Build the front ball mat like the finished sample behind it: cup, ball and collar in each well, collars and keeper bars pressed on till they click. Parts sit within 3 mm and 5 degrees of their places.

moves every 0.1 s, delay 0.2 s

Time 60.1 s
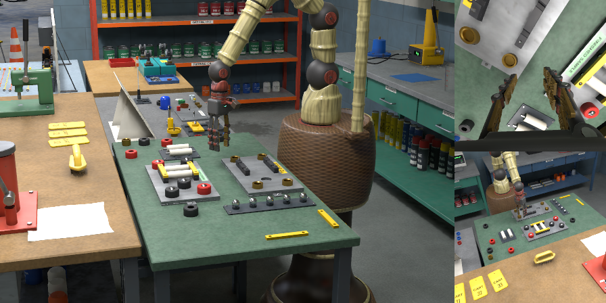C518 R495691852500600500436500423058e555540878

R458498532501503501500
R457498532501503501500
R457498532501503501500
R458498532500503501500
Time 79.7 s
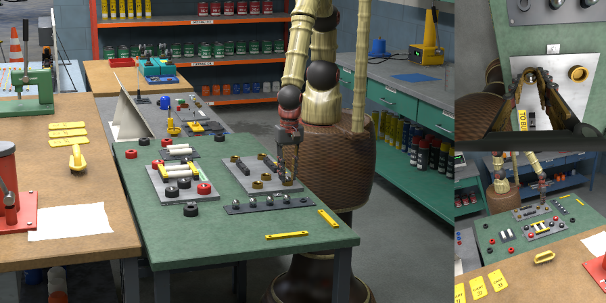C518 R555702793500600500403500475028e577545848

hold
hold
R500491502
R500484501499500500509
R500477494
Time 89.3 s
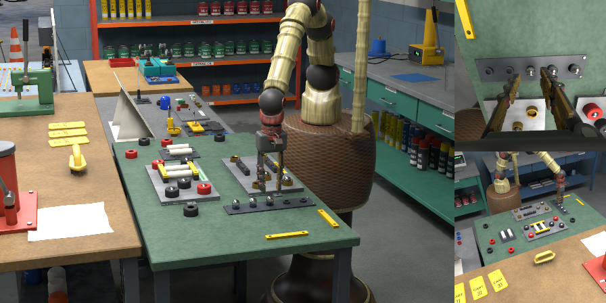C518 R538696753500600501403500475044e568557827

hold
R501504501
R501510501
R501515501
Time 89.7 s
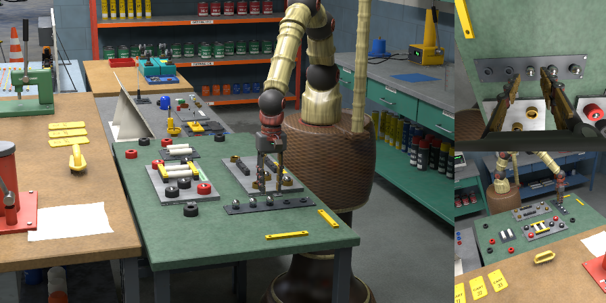C518 R537696753500600500403500475044e568558827

R500515500499500500488
R500512501
R500507502
R501502502
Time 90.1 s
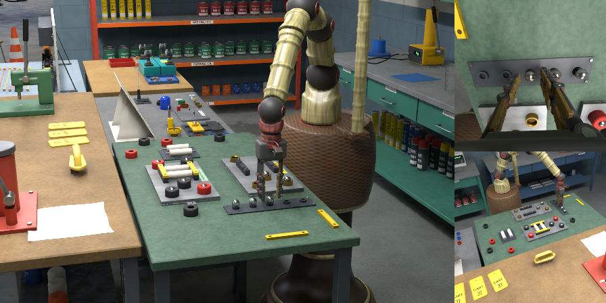C518 R537703753500600500403500475044e567561824

hold
hold
R501499501500500500487
hold
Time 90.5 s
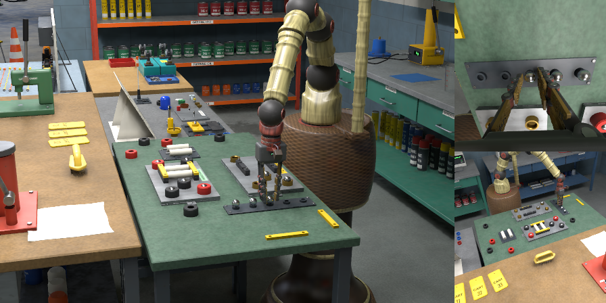C518 R537705753500600500403500475032e566562824

hold
hold
hold
hold
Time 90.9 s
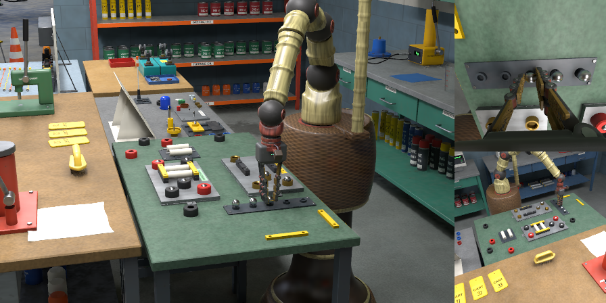C518 R538705753500600500403500475024e566562824

R500492502
R500486502
R499480506
R498478513
R495482523
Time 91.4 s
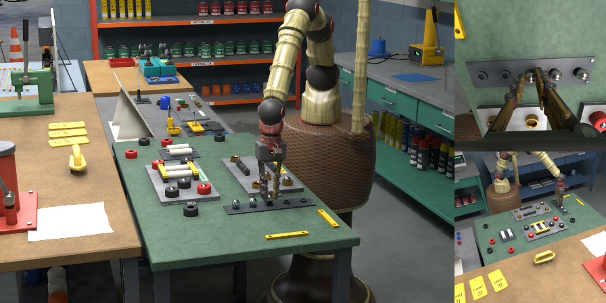C518 R537703753500600500403500475023e567561825

R493489531
R492494535
R491496535
R491496535
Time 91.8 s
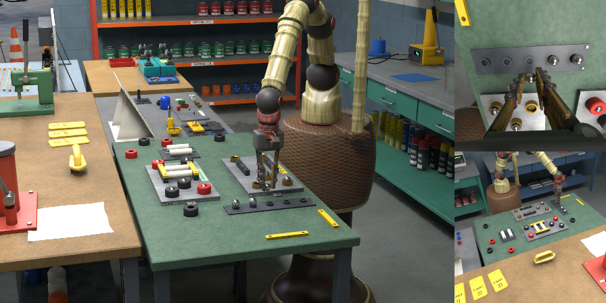C518 R535696761500600499403500475023e567554832

R492497535
R492498535
R493501533
R494506525
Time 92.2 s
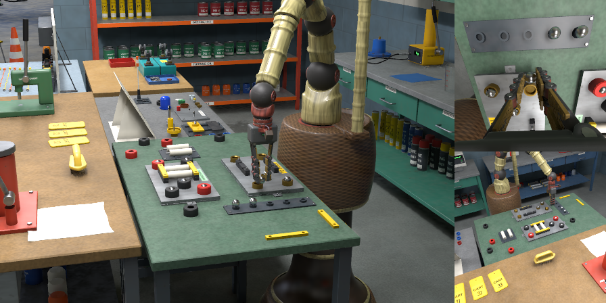C518 R532695774500600499403500475023e566550841

R497510515
R499509506
R500506502
R501503501
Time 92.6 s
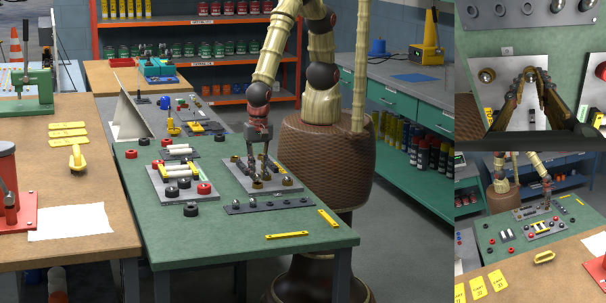C518 R528698786500600500403500475023e564549845

hold
hold
hold
R501500501
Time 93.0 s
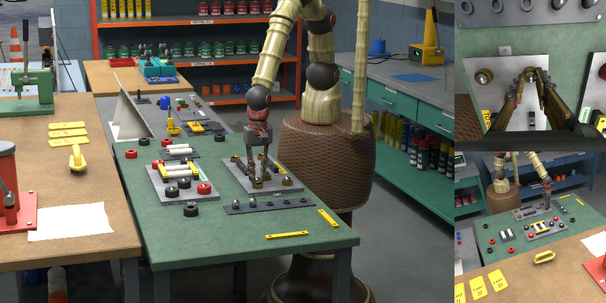C518 R528701786500600500403500475023e564550844

R502502501500500500511
hold
hold
hold
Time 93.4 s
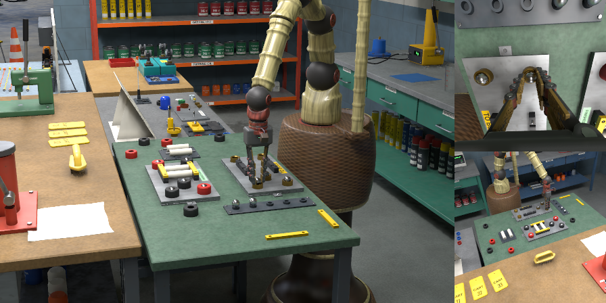C518 R528701786500600500403500475023e563550843

hold
hold
hold
hold
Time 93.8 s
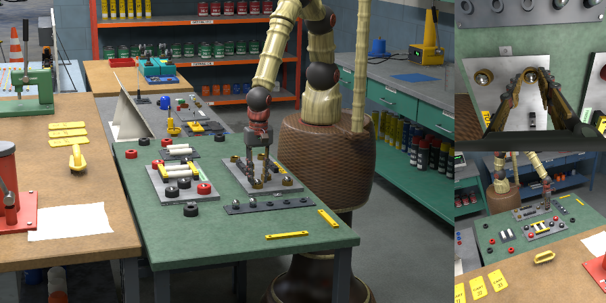C518 R529701786500600500403500475035e563550843

R500491502
R500484500500500500509
R499477493
R499476485
R496480471
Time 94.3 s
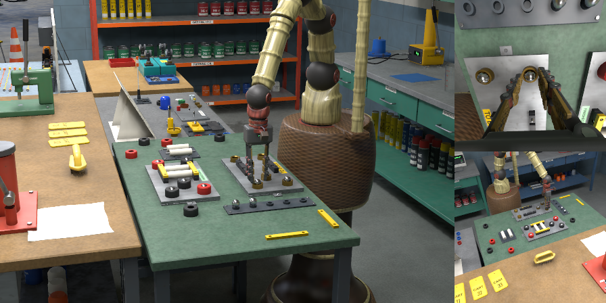C518 R528699786500600500403500475035e564549845

R495489461
R494496455
R494498455
R494499456
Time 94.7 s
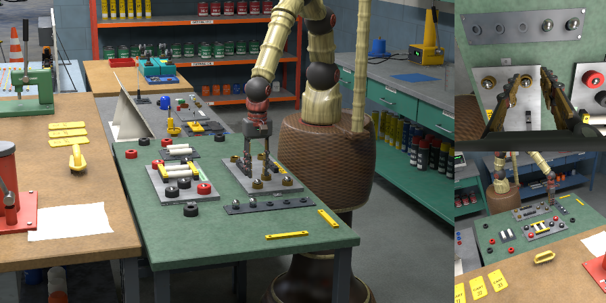C518 R527691775500600500403500475044e565549841

R495500458
R496505468
R497508479
R499509491
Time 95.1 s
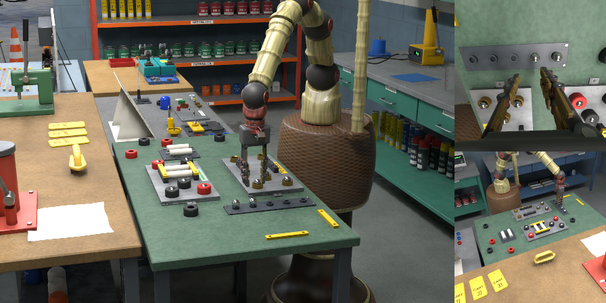C518 R524692755500600501403501475044e562557829

R500506498
hold
hold
hold
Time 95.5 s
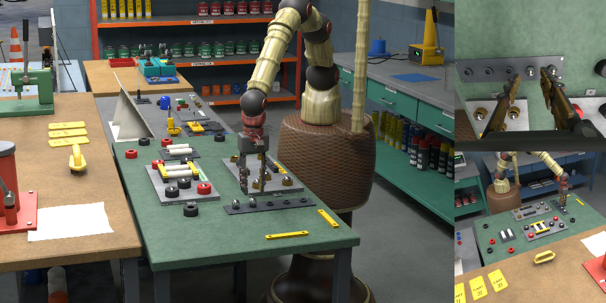C518 R523696749500600501403500475044e561562825

R501499501
hold
hold
R501503501
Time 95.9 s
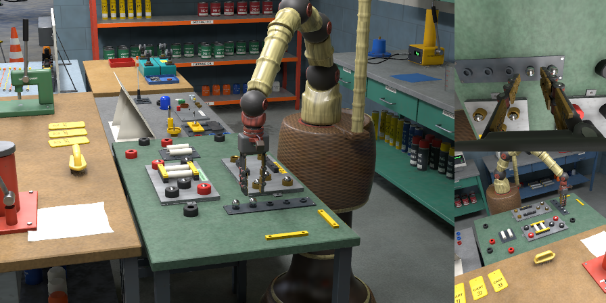C518 R523696749500600500403500475044e560562825

R501510501
R501516502
R500516501500500501488
R500512501
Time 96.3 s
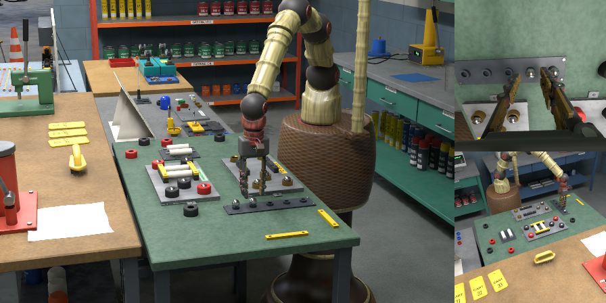C518 R524700749500600500403500475044e560563824

R501507501
R501501501499500500500
hold
hold
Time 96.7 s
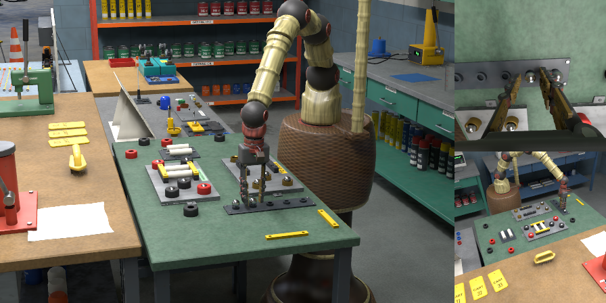C518 R524705749500600500403500475037e559567821

R500498501500500500487
hold
hold
R501498501
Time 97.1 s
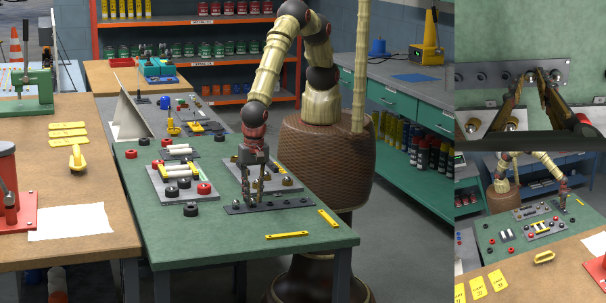C518 R524705749500600500403500475028e559567821

hold
hold
R501492502
R500485503
R499479509
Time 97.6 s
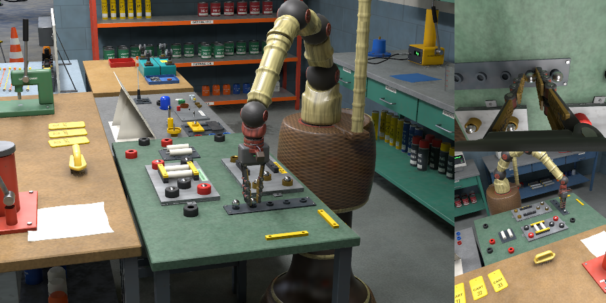C518 R524705749500600500403500475024e559567821

R499478518
R498482529
R496487537
R495491541
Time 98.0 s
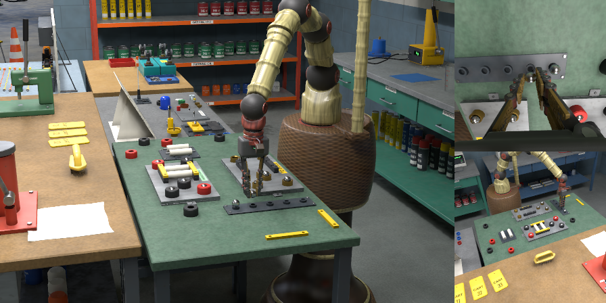C518 R523698752500600500403500475023e560561826

R496492541
R496493540
R496495541
R495496541
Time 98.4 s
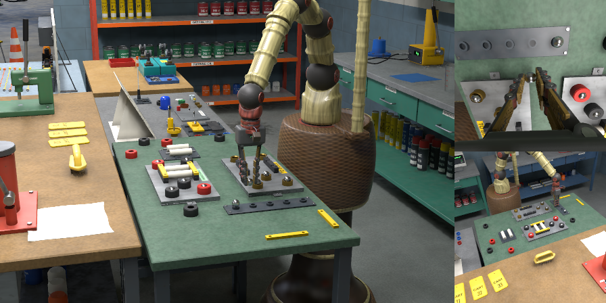C518 R521694768500600499403500475023e561554836

R496497541
R496497541
R495498541
R496498541
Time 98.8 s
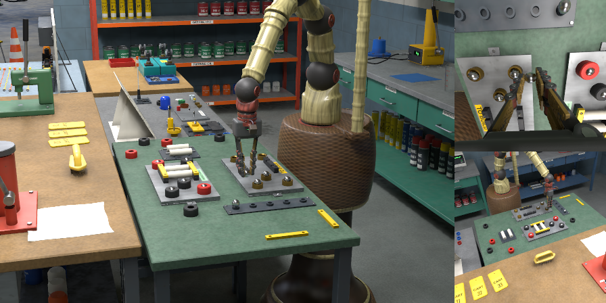C518 R519693785500600499403500475023e561548846

R496499541
R496498541
R495498541
R496498542
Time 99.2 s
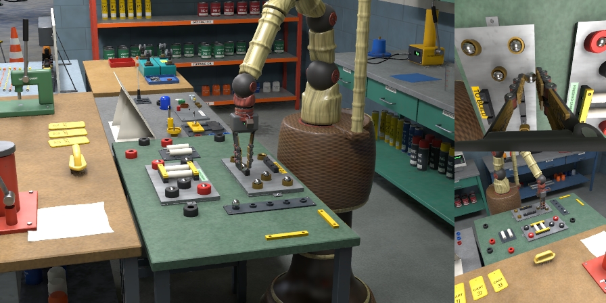C518 R517693800500600499403500475023e562544855

R496498541
R495498541
R495498541
R496499541
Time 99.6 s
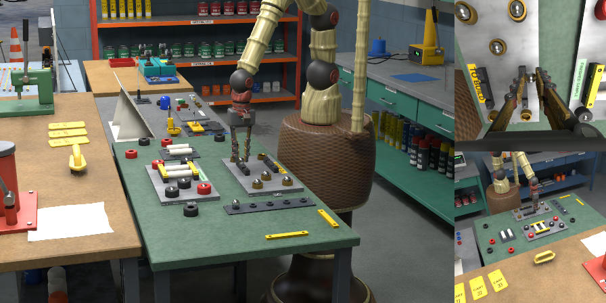C518 R514693820500600499403500475023e562541864

R496499541
R496499541
R495499541
R495502541
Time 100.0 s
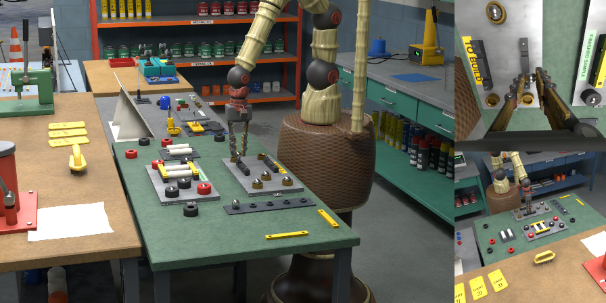C518 R512693837500600499403500475023e563539873

R496504539
R497509527
R498514515
R500513506
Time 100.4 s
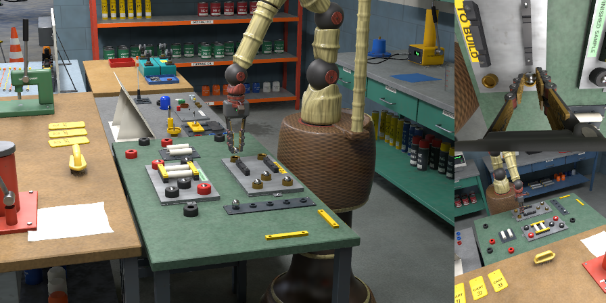C518 R510694854500600499403500475023e563538879

R500508502500500500500
R500503500
hold
R501499501
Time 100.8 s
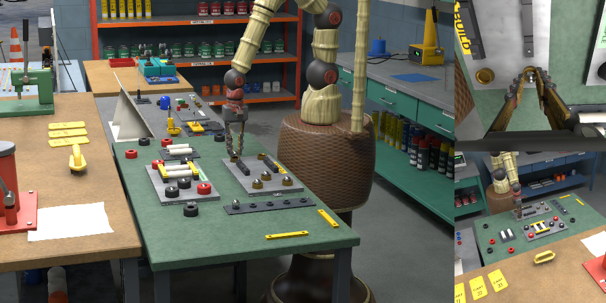C518 R509700857500600500403500475023e559541879

hold
hold
R500500502
R500502502500500500511
hold
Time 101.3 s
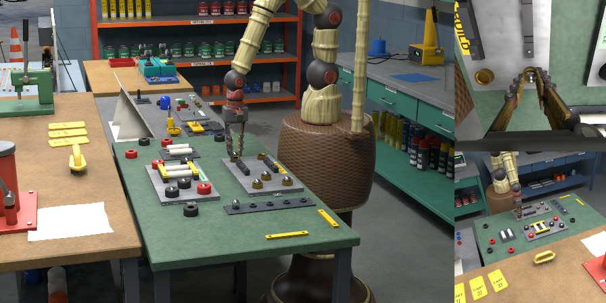C518 R509701857500600500403500475023e558541879

R501500501
hold
hold
hold
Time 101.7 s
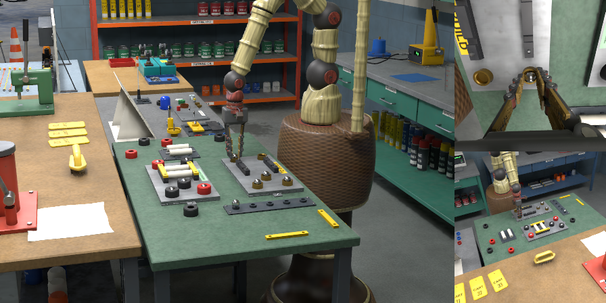C518 R509702858500600500403500475029e557542879

hold
hold
R500490501
R501481499500500500509
R501476490
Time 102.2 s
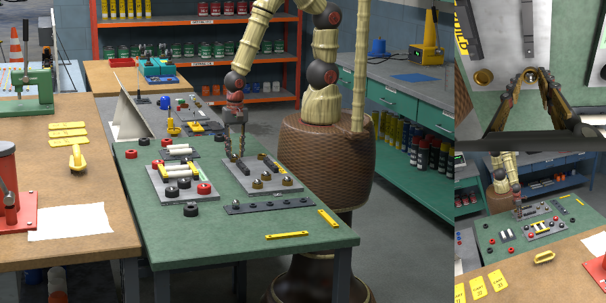C518 R509701858500600500403500475035e557542879

R501477479
R500483464
R500490453
R500496449
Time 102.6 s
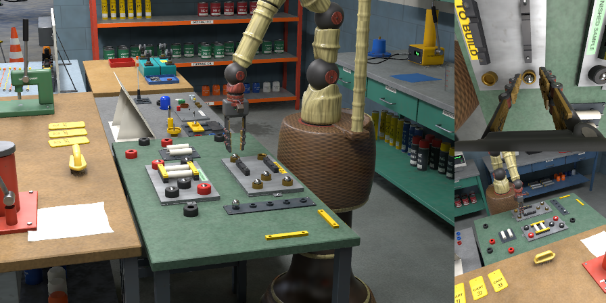C518 R509693853499600500403499475039e563538879

R500498448
R501498449
R501498449
R501499449
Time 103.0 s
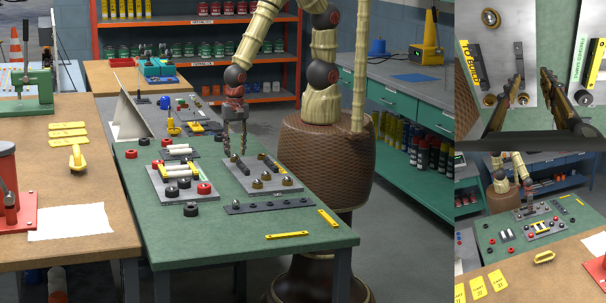C518 R509691832500600501403500475044e562540870

R500499448
R500499448
R500499449
R500499449
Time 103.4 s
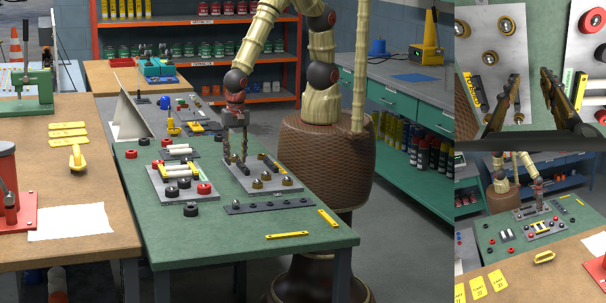C518 R509691806500600501403500475044e559544858

R500498448
R501498449
R501498449
R500498449
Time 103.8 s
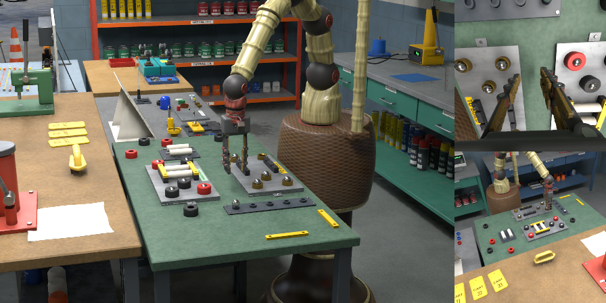C518 R509691786500600501403500475044e557549846

R500499449
R500499449
R501500451
R501504461
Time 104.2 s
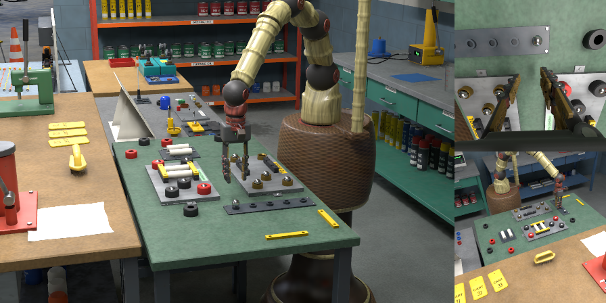C518 R509691761500600501403501475044e555557834

R501508473
R500509488
R500507498
hold
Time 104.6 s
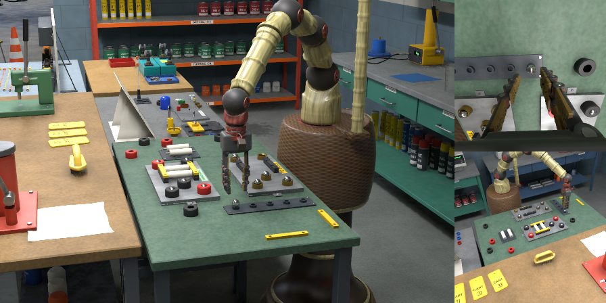C518 R510694745500600501403501475044e554566823

hold
R501498501
hold
hold
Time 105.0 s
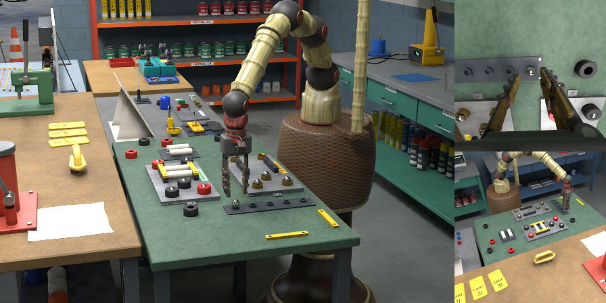C518 R509696746500600500403500475044e553567822

hold
R500503501
R500509500
R501515500
R501516501500500501488
